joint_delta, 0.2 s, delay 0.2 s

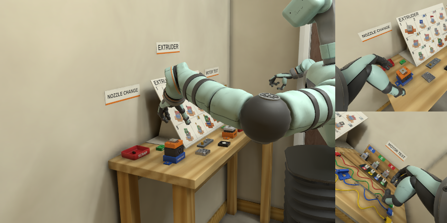R joints -23 54 81 73 128 -94 -15, 217 -744 132, 43 5 -90, 89 -21 42, 12, tips 15 22 91, 15 56 92, 5 37 62. L joints 74 75 -46 105 119 -64 49, 543 156 167, -21 -47 -86, -91 41 0, 67, tips 13 0 104, 17 -79 106, 3 -79 106. Torso joints 165. Base. Camera 295 1051 404, 29 -93 -22, -96 -29 -4

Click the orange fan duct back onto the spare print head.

R500500500501499500500499t500499500i500500500m500499501 L491509512494537494474501t500500500i500500500m500500500 B500500500
